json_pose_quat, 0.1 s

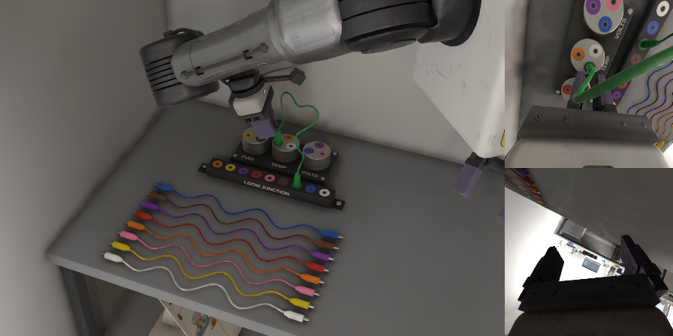R 126 -67 983, -36 61 -71, -31 -79 -52, 94. L 500 206 923, -18 -33 -93, -87 49 0, 17. Base. Camera -582 568 1827, 71 -22 -66, -29 -96 0
{"right": {"position": [0.126, -0.067, 0.983], "rotation": [0.309, -0.919, 0.094, 0.226], "gripper": 0.094}, "left": {"position": [0.500, 0.206, 0.923], "rotation": [0.162, 0.498, -0.846, 0.098], "gripper": 0.017}, "base": [0.000, 0.000, 0.000]}

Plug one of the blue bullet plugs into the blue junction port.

{"left": {"position": [0.508, 0.218, 0.959], "rotation": [0.162, 0.497, -0.847, 0.098]}}
